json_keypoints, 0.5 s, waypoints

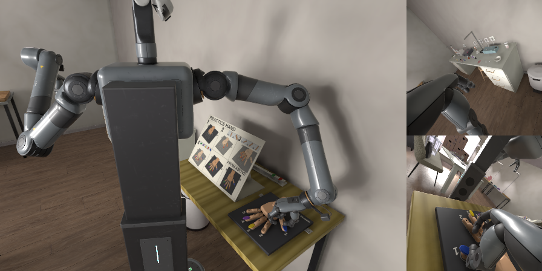R -101 -473 36, 6 16 -99, 35 92 17, 12, tips 17 26 107, 26 66 109, 6 44 75, -13 40 67. L 374 450 440, 0 0 -100, -100 0 0, 96, tips 17 13 122, 29 -106 123, 6 -107 125, -18 -107 121. Base. Camera -716 -105 716, 91 -9 -42, -10 -99 0
{"right": {"points": [-107.4, -492.2, 154.0, -106.2, -488.0, 33.0, -95.0, -458.1, 38.5], "thumb": [16.9, 26.2, 107.4], "index": [25.7, 66.1, 109.5], "middle": [5.6, 44.1, 74.6], "ring": [-13.1, 39.9, 66.8]}, "left": {"points": [374.0, 449.9, 560.4, 315.9, 449.9, 440.4, 431.9, 449.9, 440.3], "thumb": [16.9, 12.6, 122.0], "index": [29.1, -106.0, 123.5], "middle": [5.6, -106.9, 124.6], "ring": [-18.0, -107.0, 121.0]}, "base": [0.0, 0.0, 0.000]}

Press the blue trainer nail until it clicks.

{"right": {"points": [-107.3, -492.9, 145.7, -106.0, -487.8, 24.7, -94.7, -457.5, 30.5], "thumb": [16.8, 26.2, 107.4], "index": [25.8, 66.2, 109.4], "middle": [5.6, 44.1, 74.2], "ring": [-13.3, 39.9, 66.2]}, "left": {"points": [373.6, 450.3, 560.4, 315.6, 450.2, 440.4, 431.6, 450.2, 440.4]}}
